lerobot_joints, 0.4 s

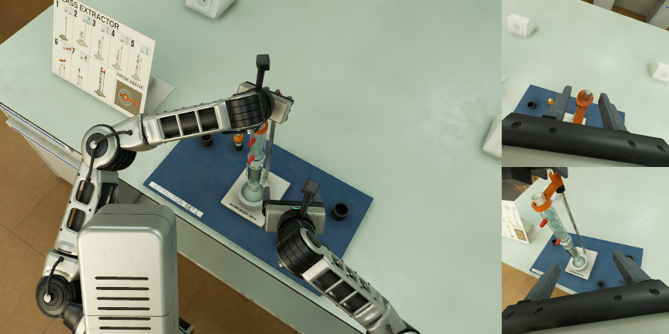R joints 89 33 -49 120 -113 94 48, 454 -56 390, 69 39 -62, 49 -87 0, 90. L joints 118 17 -88 69 -110 82 57, 628 85 442, 76 6 -65, 9 -100 0, 47. Torso joints 417. Camera 81 -161 1193, 42 23 -88, 53 -85 3
{"right_j1.pos": 88.9, "right_j2.pos": 32.6, "right_j3.pos": -49.1, "right_j4.pos": 120.0, "right_j5.pos": -113.4, "right_j6.pos": 94.2, "right_j7.pos": 48.1, "right_grip.pos": 82, "left_j1.pos": 118.2, "left_j2.pos": 16.5, "left_j3.pos": -88.0, "left_j4.pos": 69.1, "left_j5.pos": -109.9, "left_j6.pos": 82.0, "left_j7.pos": 57.5, "left_grip.pos": 43, "t1.pos": 417.3}

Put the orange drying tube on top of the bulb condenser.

{"right_j1.pos": 88.9, "right_j2.pos": 32.6, "right_j3.pos": -49.1, "right_j4.pos": 120.1, "right_j5.pos": -113.4, "right_j6.pos": 94.2, "right_j7.pos": 48.2, "right_grip.pos": 82, "left_j1.pos": 119.4, "left_j2.pos": 17.0, "left_j3.pos": -87.5, "left_j4.pos": 70.6, "left_j5.pos": -109.1, "left_j6.pos": 83.6, "left_j7.pos": 58.1, "left_grip.pos": 46, "t1.pos": 417.4}
